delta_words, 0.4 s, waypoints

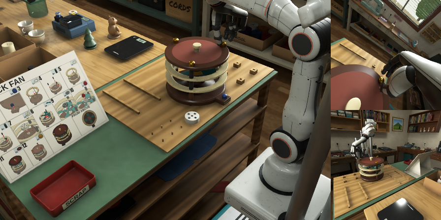R 218 652 1277, 0 100 1, 73 -1 69, 33, tips 21 39 176, 34 94 178, 9 93 178, -14 57 94, -30 55 85. Base. Camera 883, -2 62 78, 100 3 0

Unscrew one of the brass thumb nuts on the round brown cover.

R down 20 tipaway 0 close 1t500500500i500499500r500500500l500500500 B500500500
